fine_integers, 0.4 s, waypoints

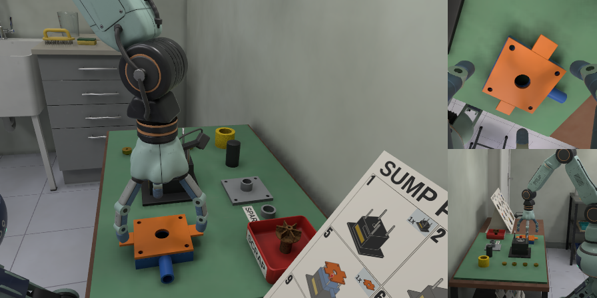R 363 -159 82, 0 1 -100, -1 -100 -1, 125, tips 0 -70 147, 61 35 147, -61 35 147. Base. Camera 331 -611 435, 26 86 -45, 96 -26 6
36276,-15923,8209,-31357,83,-71,12480,0,-7043,14698,6106,3499,14715,-6097,3518,14700,0,0,0

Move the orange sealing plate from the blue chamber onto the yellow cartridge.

36301,-16070,6102,-31360,-56,-65,12553,0,-7070,14691,6154,3512,14705,-6144,3531,14691,3,-1,0
